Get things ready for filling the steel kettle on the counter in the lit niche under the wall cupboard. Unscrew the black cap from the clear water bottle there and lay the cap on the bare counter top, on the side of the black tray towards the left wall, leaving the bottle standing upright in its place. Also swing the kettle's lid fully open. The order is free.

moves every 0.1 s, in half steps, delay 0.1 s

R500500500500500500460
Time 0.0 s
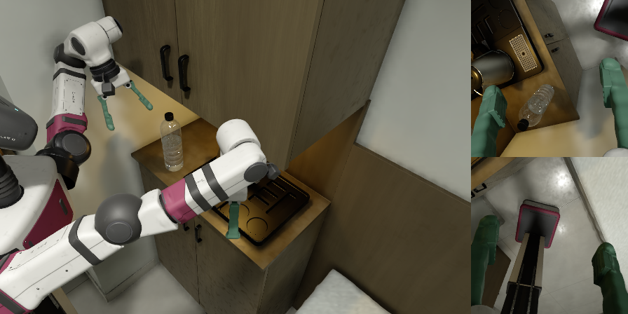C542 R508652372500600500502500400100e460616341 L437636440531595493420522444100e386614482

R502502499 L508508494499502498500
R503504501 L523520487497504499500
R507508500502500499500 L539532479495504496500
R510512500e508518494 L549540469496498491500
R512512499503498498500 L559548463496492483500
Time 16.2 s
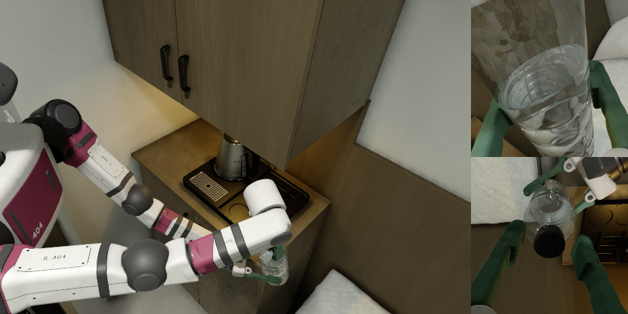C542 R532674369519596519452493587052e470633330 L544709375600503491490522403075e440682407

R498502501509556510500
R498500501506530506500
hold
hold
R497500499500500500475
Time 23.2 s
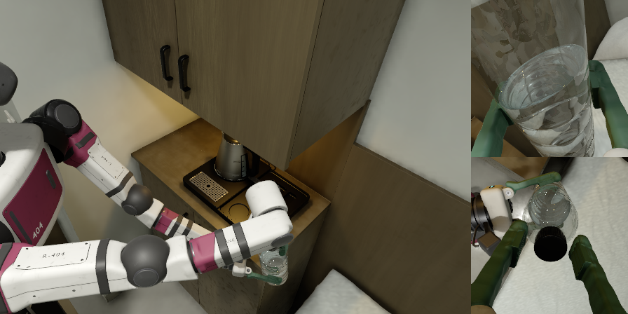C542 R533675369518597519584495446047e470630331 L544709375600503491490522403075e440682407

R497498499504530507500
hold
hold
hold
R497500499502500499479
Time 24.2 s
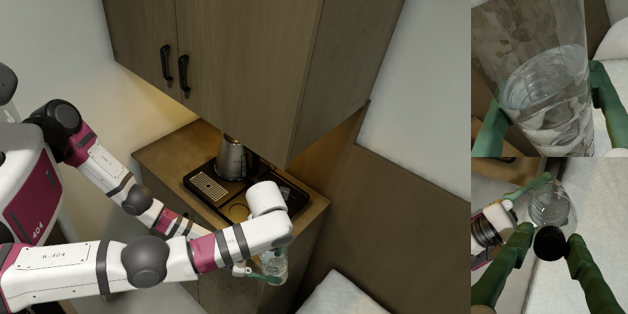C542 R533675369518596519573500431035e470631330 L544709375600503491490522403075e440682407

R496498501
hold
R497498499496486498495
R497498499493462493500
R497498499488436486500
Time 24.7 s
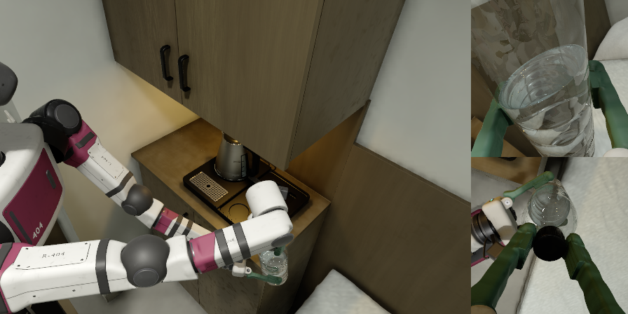C542 R533675369518597519578498438030e470630331 L544709375600503491490522403075e440682407

R497498499483416482500
R497498499482406481500
R497498499482402481500 L500496500501500502500
R497498499481402479500
R496498501481402479500
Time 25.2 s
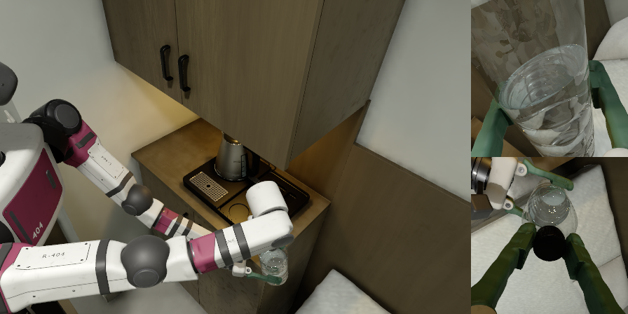C542 R533675369518596519596478518030e470630330 L544708375600503491490522403075e440682407

R496498501480402482500
R498498501480402482500
R498498501482402481500
R496498501482402481500
R494498499482402481500
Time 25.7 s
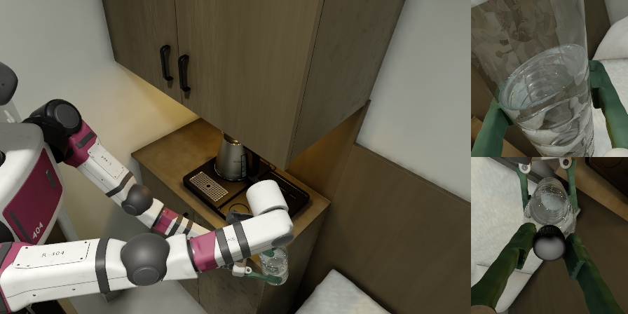C542 R533675369518596519536476590030e470630331 L544709375600504491490522403075e440682407

R496498498482402481500
R497498499480400482500
R497498499479400480500
R496498501481402479500
R496498501482402481500
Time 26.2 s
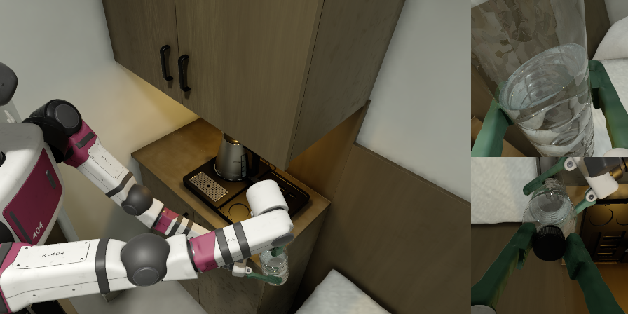C542 R533675369518596519443495582030e470630331 L544709375600504491490522403075e440682407

R497498499480402482500
R496498498479402480500
R496498498481402479500
R497498499482402481500
R497498499480402482500
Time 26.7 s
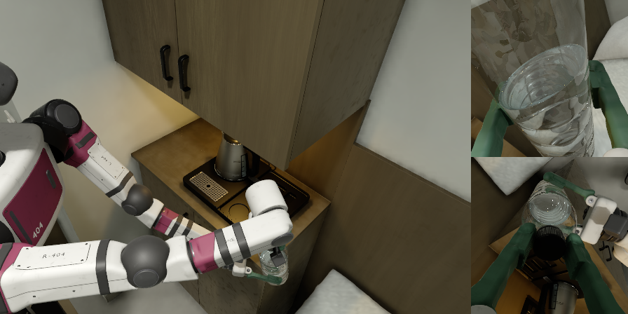C542 R533675369518596519402516511030e470631330 L544709375600503491490522403075e440682407

R497498499479402480500 L497496499
R496498501482402481500
R497498499482402481500
R497498499482402481500
R497498499482408481500
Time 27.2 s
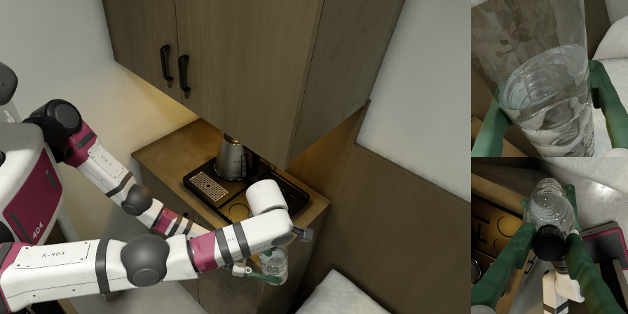C542 R533675369518597519447526419030e470630330 L544709375600504491490522403075e440682407

R497498499484420484500
R496500501488436489500
R497498502492458491520
hold
R497498499
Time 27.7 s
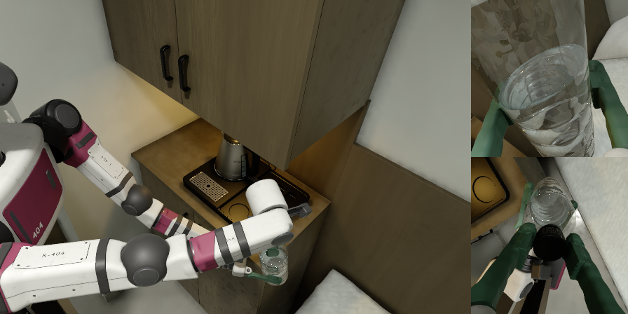C542 R533675369518597519504518402030e470630331 L544709375600504491490522403075e440682407

R497500499500500500500
hold
hold
hold
hold
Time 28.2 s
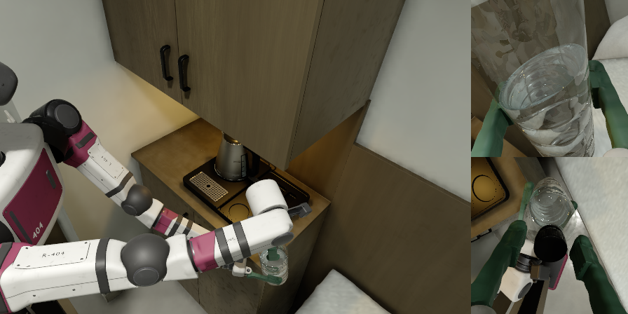C542 R533675369518597519505518402050e470630331 L544709375600504491490522403075e440682407

R493490497
R490476492
R488466489
R484458487
R483462490
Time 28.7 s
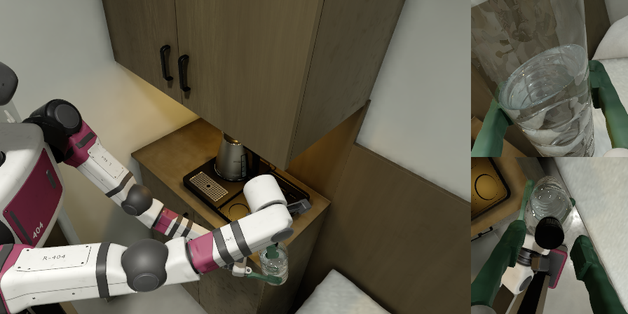C542 R531669367518597519505518402050e470632329 L544709375599504491490522403075e440682407

R486470493
R491478494
R495490496
hold
hold
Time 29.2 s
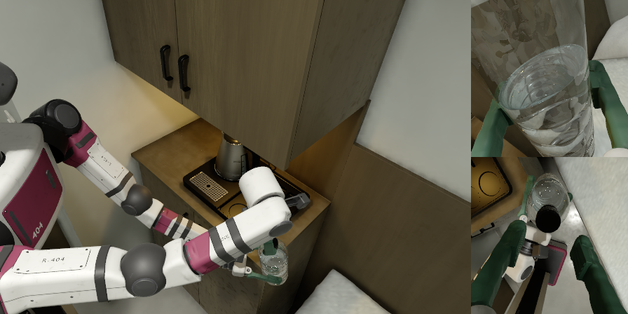C542 R529663366518597519505518402050e470632327 L544709375600504491490522403075e440682407

hold
L501492509496498498500
L505486521493494497500
L508480533491492497500
L509476542488490496500
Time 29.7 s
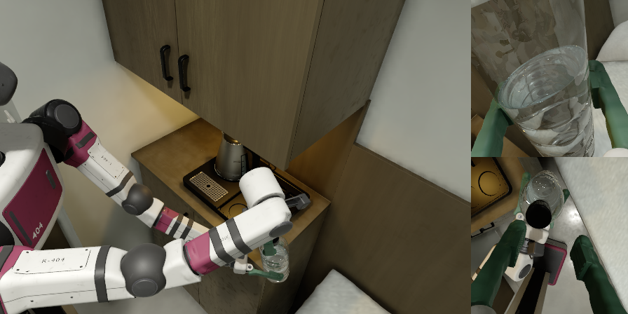C542 R529664365518597519505518402050e470632327 L545707378600503494493519402075e440682408

L511468555485486496500
L510464568483482497500
L505458579481480496500
L497454589482478495500
L484456595485478496500
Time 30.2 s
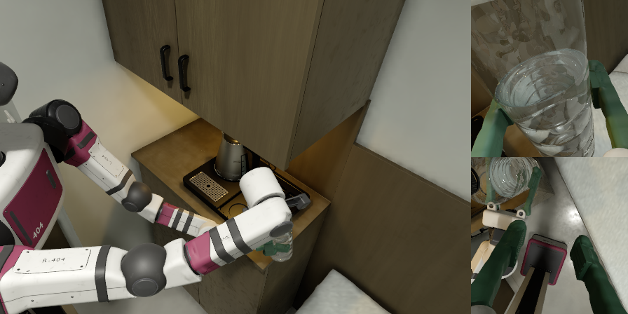C542 R529664366518597519505518402050e470632327 L548698397600500508508502400075e438685412

L470460595488480496500
L454466589493480497500
L443470584499480498500
L434476578502480499500
L426480572503482498500
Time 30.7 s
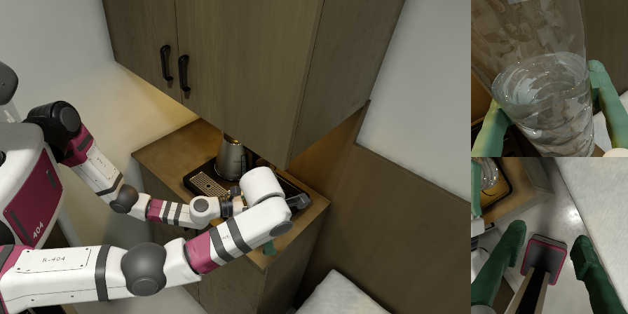C542 R529664366518597519505518402050e470632327 L538690422597500526526495404075e427692416

R497498499 L421484568503482498500
L418488565503482501500
L416490561504482502500
L413492561504482502500
L412494559501482502500
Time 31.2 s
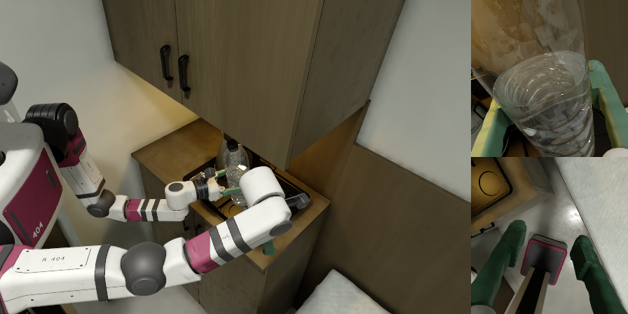C542 R529664366518597518505518402050e470631327 L516688440591501541541498409075e409699416

L412496559501480502500
L413498561499478503500
L414498563498476504500
L417500563498476504500
L417502563498474504500
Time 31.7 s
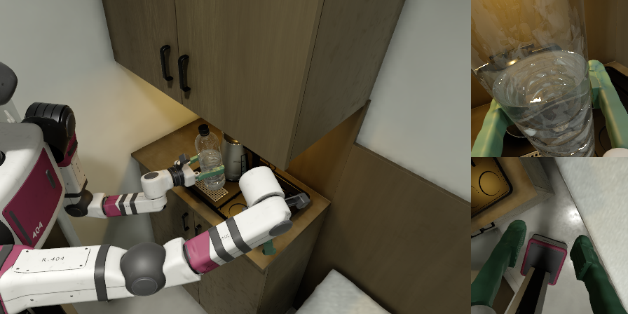C542 R529663366518597519505518402050e470632327 L492688458582505557558498418075e392700417

L417504566496474505500
L419504569493472504500
L421508573493470504500
L424512573494470506500
L429514577494468506500
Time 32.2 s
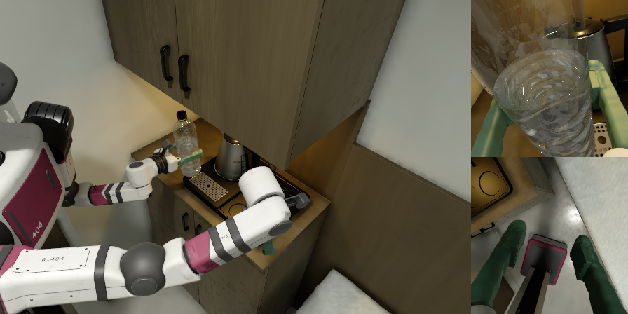C542 R529663366518597519505518402050e470632327 L470691477565513575576497435075e379699425

L434518578494468506500
L438526580496468505500
L444532579498470504500
L455536569501474504500
L468540556502480503500
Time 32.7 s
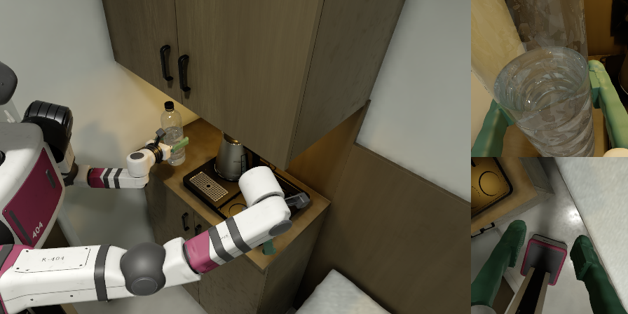C542 R529663366518597518505518402050e470632327 L454698499541519589591499459075e373694443

L482544531501488502500
L492544510
L496536501
L498524497
L498512497
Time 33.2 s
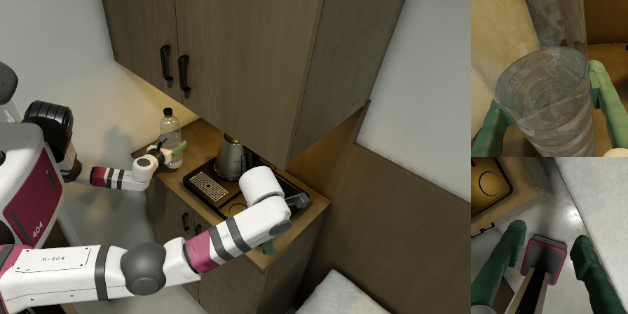C542 R529664366518597518505518402050e470632327 L451710506534518592594500466075e374694446

hold
hold
hold
L499500498
L499506498
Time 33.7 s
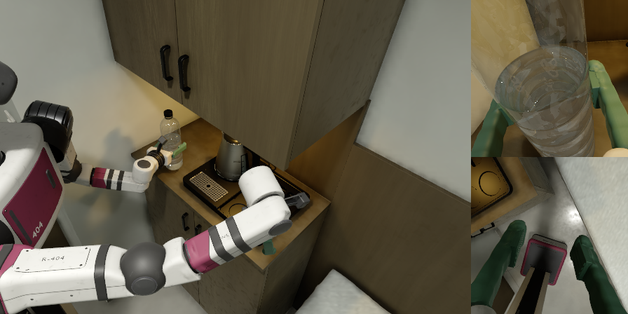C542 R529663366518597518505518402050e470632327 L451711506534519592594500465075e374694445

L499506498
L499506498500500500525
hold
hold
hold
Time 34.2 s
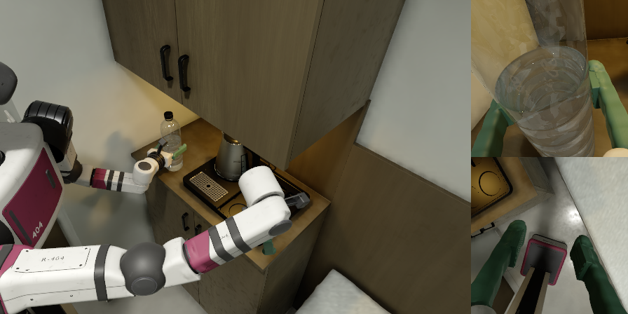C542 R529663366518597518505518402050e470632327 L451713506534518592594500465076e374694445

hold
hold
hold
hold
L500498500
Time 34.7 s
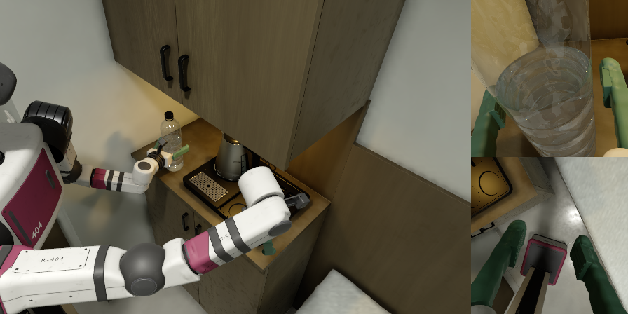C542 R529663366518597518505518402050e470632327 L451713506534518592594500465100e374694445

L499478498498498501500
L498454497
L498434497498498501500
L498418497498496501500
L498408497496496501500
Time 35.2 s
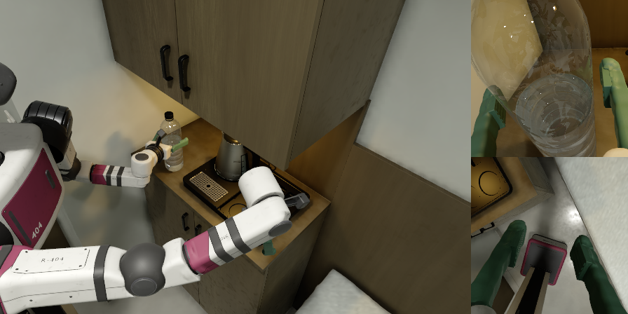C542 R529663366518597519505518402050e470632327 L451701505533520592594500467100e373693447

L499402496496496501500
L499410496497494502500
L499420498498492501460
L500438500500494500500
L500454500500496500500
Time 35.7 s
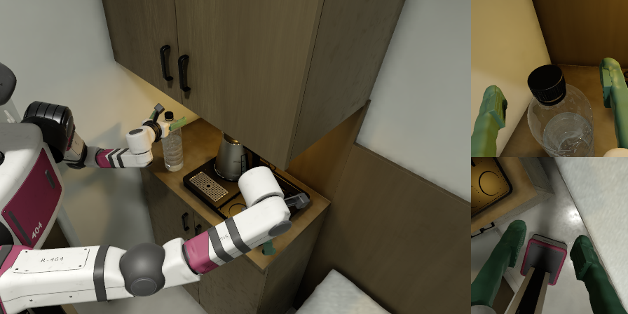C542 R529663366518597519505518402050e470632327 L450678504529524593596500471100e379689458

L499474498500496500500
hold
hold
hold
hold
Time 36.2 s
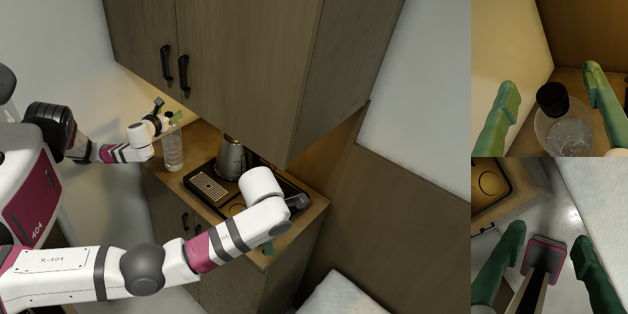C542 R529663366518597519505518402050e470632327 L450673504527524593596500473064e383688461

hold
hold
hold
L501500502
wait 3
L500500500500500500464
hold
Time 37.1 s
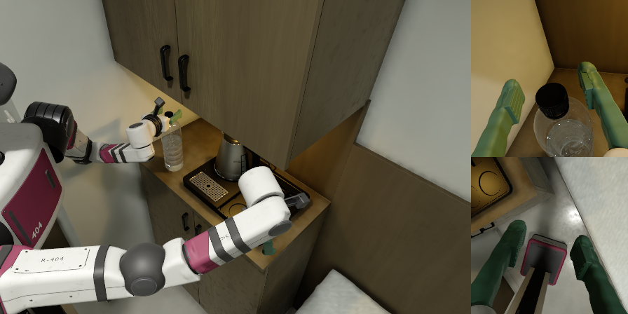C542 R529663366518597519505518402050e470632327 L450673504527524593596500473060e383688461

hold
hold
hold
hold
hold
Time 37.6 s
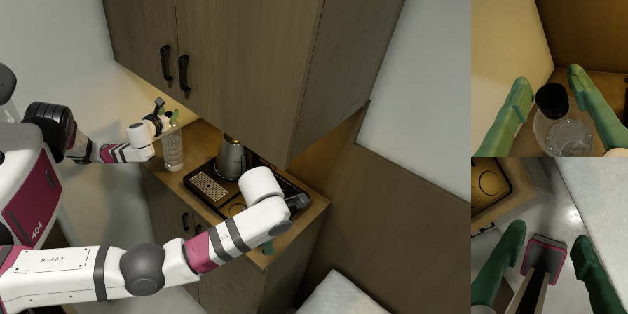C542 R529663366518597519505518402050e470632327 L450673504527524593596500473034e383688461

hold
hold
hold
L499500498500494500500
L497500499500484500500
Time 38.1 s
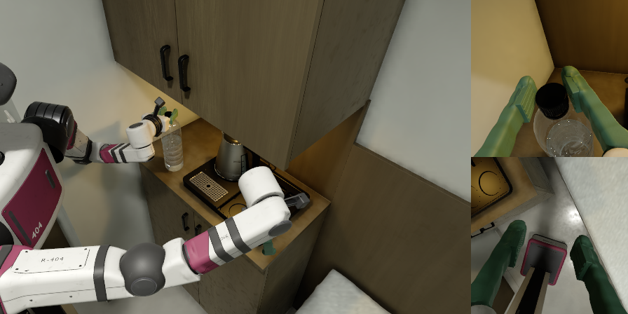C542 R529663366518597519505518402050e470632327 L450673504527524593596500473027e383688461

L497500499500478500500
L499500498500476500500
L499498498500480500500
L498492501
L498490501500498500500
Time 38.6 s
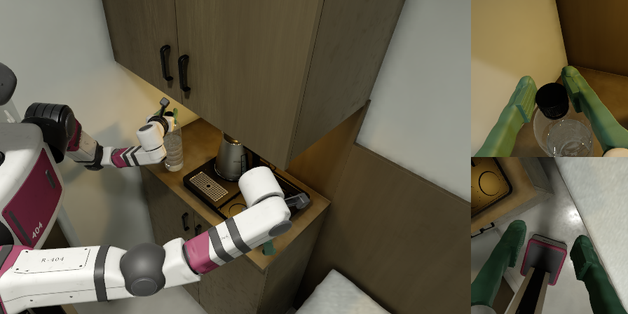C542 R529663366518597518505518402050e470632327 L450673504509524597600500490027e394691458

hold
hold
hold
hold
L500490500
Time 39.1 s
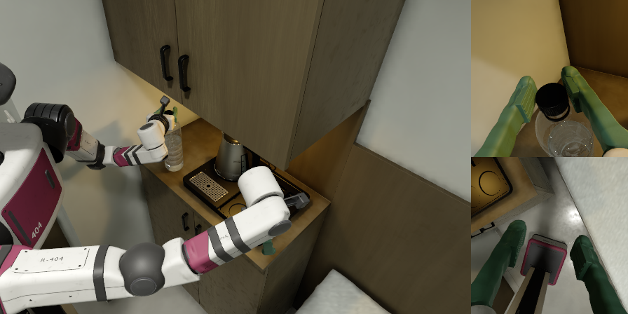C542 R529663366518597518505518402050e470632327 L450672504509524597600500491027e395690458

L500482500
L500486500
L496494498
L480498492
L462502487
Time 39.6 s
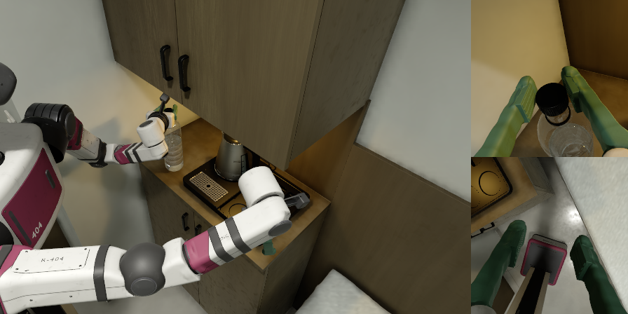C542 R529663366518597518505518402050e470632327 L450669504509524597600500491027e396689460

L443508483
L427516482502498499500
L418532485502496499500
L419548494502496499500
L438568508
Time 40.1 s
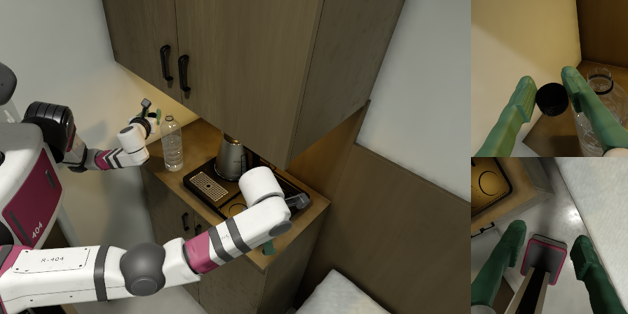C542 R529663366518597519505518402050e470631327 L433674500508524597600499492027e378691454

L460584520501498502500
L481594530499502503500
L496598534
L500596536498506501500
L499594537497508499500
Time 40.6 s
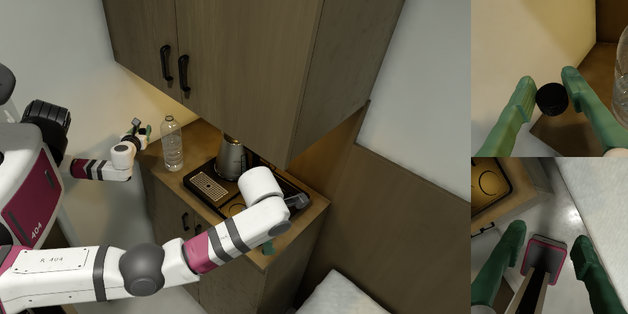C542 R529663366518597519505518402050e470632327 L423697506507522597600500492027e360688447

L497592538496508501500
L497590538496508501500
L498584533497508499500
L498574523496508501500
L500558514494506499500
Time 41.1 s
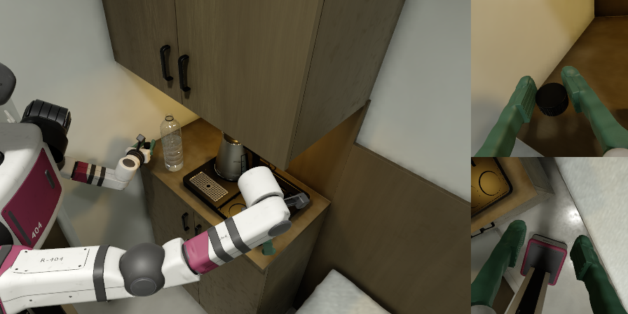C542 R529663366518597519505518402050e470632327 L422722516514523596599501486027e361688448

L499544506494504499500
L500532500
L502524499
L500518500
L500512500
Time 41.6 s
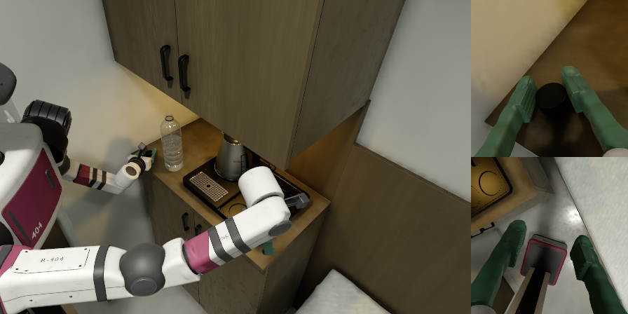C542 R529663366518597519505518402050e470632327 L422734518517526595598500483027e365690448

hold
hold
L500500500
hold
L500500500500500500517
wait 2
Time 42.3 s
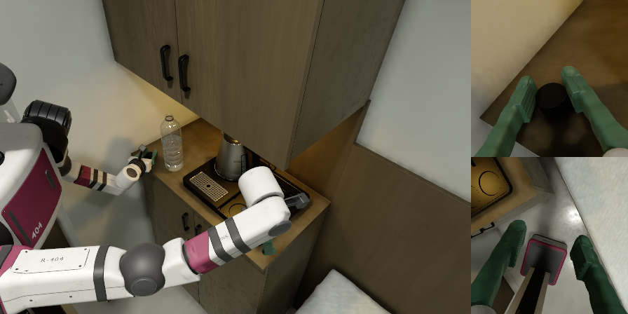C542 R529663366518597519505518402050e470632327 L422736518517526595598500483027e366690448

hold
hold
hold
hold
hold
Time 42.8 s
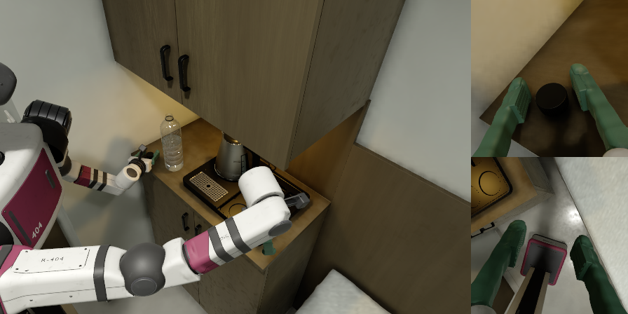C542 R529663366518597519505518402050e470632327 L422736518517526595598500483044e366690448

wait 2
L499478498
L500458493
L496458466501504502500
L495464436499508503500
L504464413497510502500
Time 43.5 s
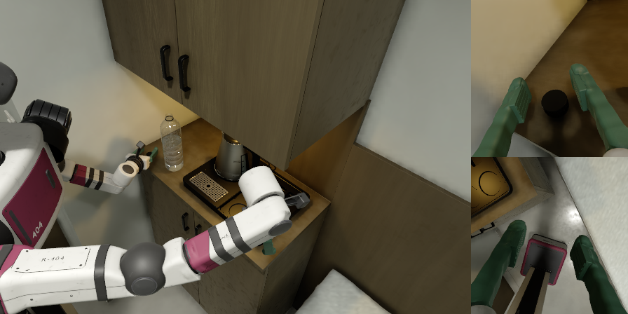C542 R529663366518597518505518402050e470632327 L422728513519527594598501481044e361689447

L514460403497510502500
L533454410498510501500
L554452420497512499500
L572452435497512499500
L585450450499514498500
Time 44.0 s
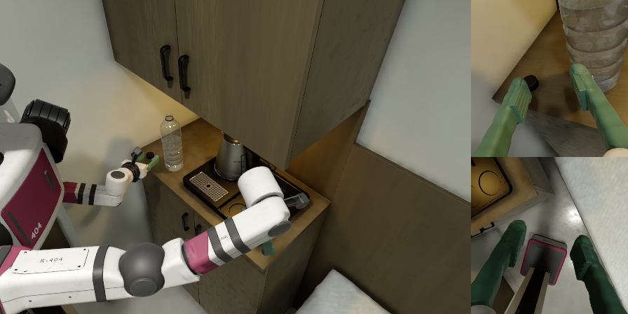C542 R529663366518597519505518402050e470632327 L431716489528531591596501471044e357691427

L592450462499514498500
L594450468501514497500
L596450474501516497500
L596450478501518497500
L598448484501518497500
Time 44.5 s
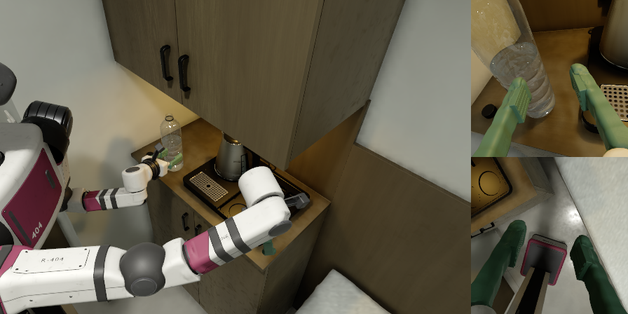C542 R529663366518597518505518402050e470632327 L457702479540531586591499458044e376699420

L597444490499516498500
L595444494499518498500
L593444498499520498500
L593444502497520499500
L592446508497520502500
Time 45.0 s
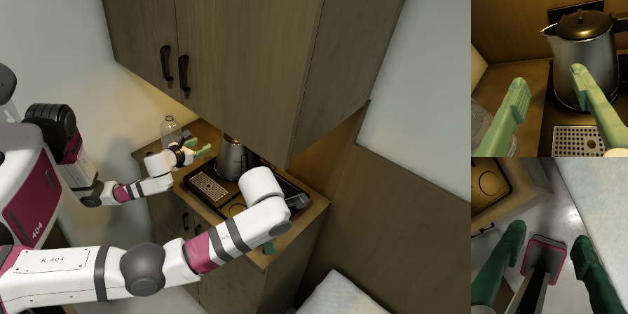C542 R529663366518597519505518402050e470632327 L484687478555531578582497443044e399700427

L581456516498520504500
L568470522501518504500
L550484524501512504500
L533494521499508503500
L515500512
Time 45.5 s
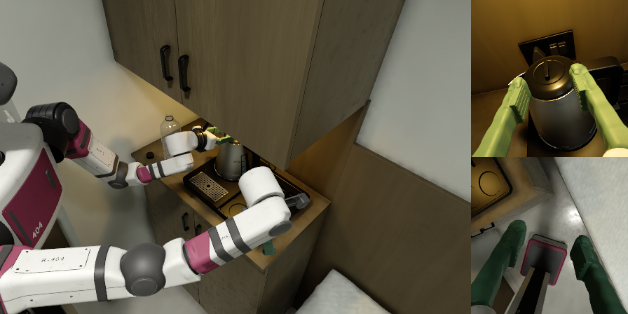C542 R529663366518597519505518402050e470632327 L503678483564534569573500432044e417693441

hold
hold
hold
hold
L507504514496500505482
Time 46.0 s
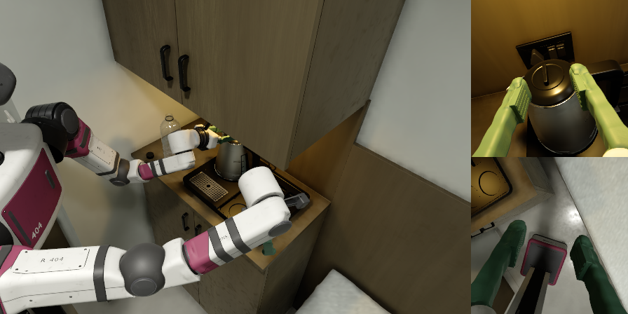C542 R529663366518597519505518402050e470632327 L504678484565534568572500431044e418692444

L516508528491500508500
L523512538488500511500
L525514541487500513500
L521518534489500512500
L516518523493500507465
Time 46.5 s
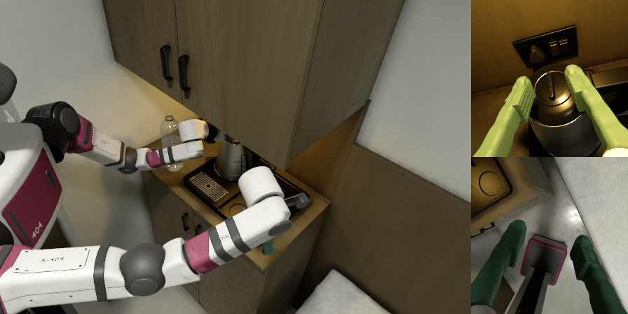C542 R529663366518597519505518402050e470632327 L509681492561546564572501431031e423687452

L511514512
L506512506
L501508502
hold
hold
